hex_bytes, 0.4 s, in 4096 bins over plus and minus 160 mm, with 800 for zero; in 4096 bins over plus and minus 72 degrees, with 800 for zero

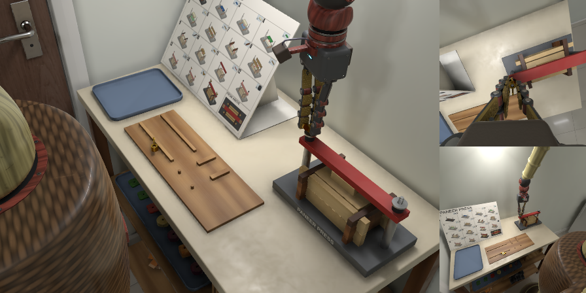R 182 565 723, 1 100 0, 29 0 -96, 14. Camera 732, 0 66 75, 100 0 0

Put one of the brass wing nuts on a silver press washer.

8018068017FE7F6D03ED8
